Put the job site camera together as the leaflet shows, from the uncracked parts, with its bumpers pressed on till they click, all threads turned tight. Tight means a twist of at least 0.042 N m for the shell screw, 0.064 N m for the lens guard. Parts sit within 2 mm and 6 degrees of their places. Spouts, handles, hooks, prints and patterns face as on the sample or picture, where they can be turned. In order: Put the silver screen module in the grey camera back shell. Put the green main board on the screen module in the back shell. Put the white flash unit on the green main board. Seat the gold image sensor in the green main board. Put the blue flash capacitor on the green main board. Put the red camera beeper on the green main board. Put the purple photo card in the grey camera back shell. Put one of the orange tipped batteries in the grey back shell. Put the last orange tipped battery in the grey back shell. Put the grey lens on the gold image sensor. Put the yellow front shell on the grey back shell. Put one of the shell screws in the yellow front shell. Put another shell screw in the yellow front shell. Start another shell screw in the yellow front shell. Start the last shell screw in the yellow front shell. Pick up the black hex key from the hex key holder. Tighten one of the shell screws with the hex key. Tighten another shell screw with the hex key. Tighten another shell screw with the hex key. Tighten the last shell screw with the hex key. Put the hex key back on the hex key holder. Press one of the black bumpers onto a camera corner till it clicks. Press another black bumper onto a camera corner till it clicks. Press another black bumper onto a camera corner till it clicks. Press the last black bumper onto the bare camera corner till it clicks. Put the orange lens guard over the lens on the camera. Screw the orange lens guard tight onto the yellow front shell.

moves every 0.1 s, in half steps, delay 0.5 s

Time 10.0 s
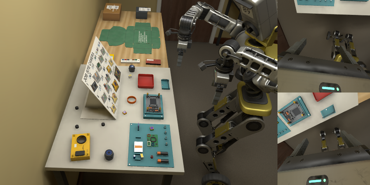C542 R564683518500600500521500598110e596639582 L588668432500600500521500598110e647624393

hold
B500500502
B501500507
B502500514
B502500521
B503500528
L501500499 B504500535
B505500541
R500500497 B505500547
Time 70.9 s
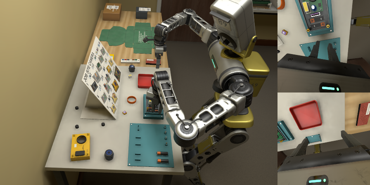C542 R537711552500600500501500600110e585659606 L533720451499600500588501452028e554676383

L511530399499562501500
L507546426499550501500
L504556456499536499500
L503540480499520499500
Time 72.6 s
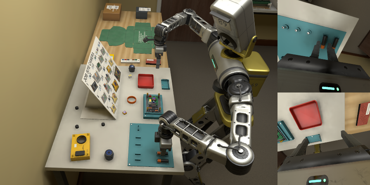C542 R537711552499600500501500600110e585659606 L538735404500600500499500400024e591671356

L500500500500500500476
hold
hold
hold
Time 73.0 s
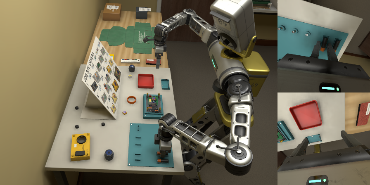C542 R537711552499600500501500600110e585659606 L538738404500600500499500400024e591672356

L500494500
L500482500
L499462504500484500500
L497442514500456500500
L498438528500432500500e482490504
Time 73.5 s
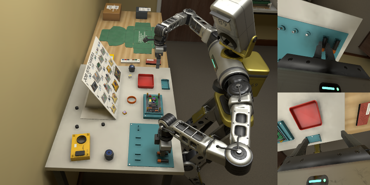C542 R537711552499600500501500600110e585659606 L538738404500600500499500400012e591672356

L495446545500420500500e463494512
L492462557500416500500e451502519
L491476561500414500500e445508525
L491488564501412499500e444510529
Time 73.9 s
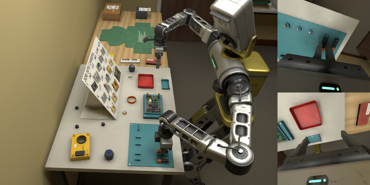C542 R537711552499600500501500600110e585659606 L538732405500600500508500400012e591671356

L494494564501412499500
L492496562500412500500
L492498562500412500500
L492498562500412500500
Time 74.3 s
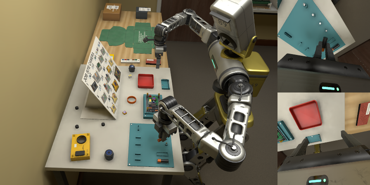C542 R538711552500600500501500600110e585659606 L537721415500600500563500422012e584670358

L492498560500414500500
L492498560500414500500
L492498562500412500500e454506547
L492496565501412501500e457504547
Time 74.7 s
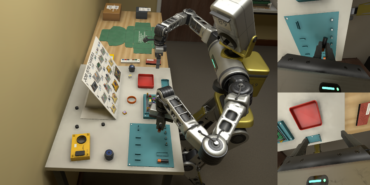C542 R537711552499600500501500600110e585659606 L535720429500600500597500477012e572673365

L492496565501412501500e460506550
L492500565500412500500
L491502569501414499500
L491512569501418499500
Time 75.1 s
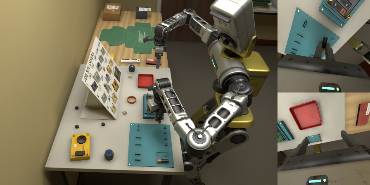C542 R538711552499600500501500600110e585659606 L533720442500600500591500541012e561676375

L491526564500424500500
L495540545501446501500
L499544521501476501500
L500534503
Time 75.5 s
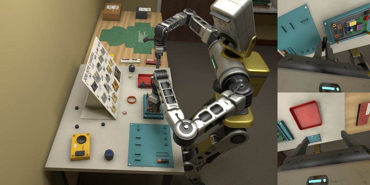C542 R538711552499600500501500600110e585659606 L532719457500600500547500588012e552677386

L499516499
L500504500500500500500
hold
hold
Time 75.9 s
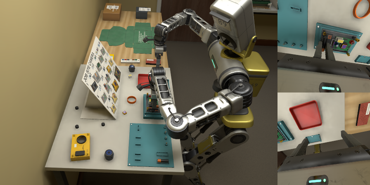C542 R537711552499600500501500600110e585659606 L530726468500600500502500600012e546682398

L500502500
L500506500
L500512500
L500512500
L500508500
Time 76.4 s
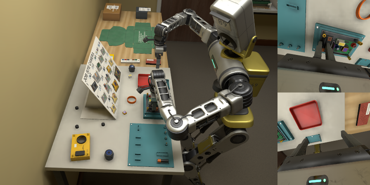C542 R537711552499600500501500600110e585659606 L530729468500600500502500600012e547684399

hold
hold
L500502500500498500510
L500502500500498500505
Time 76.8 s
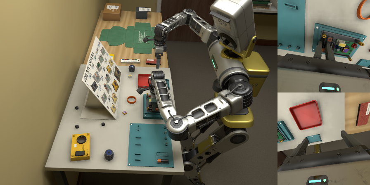C542 R537711552499600500501500600110e585659606 L530731469500600500502500600012e547685399

hold
hold
L500494500
L500482500
L499478501
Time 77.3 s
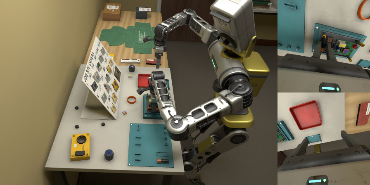C542 R538711552499600500501500600110e585659606 L530731469500600500501500600022e547685399

hold
hold
hold
L500500500500500500483
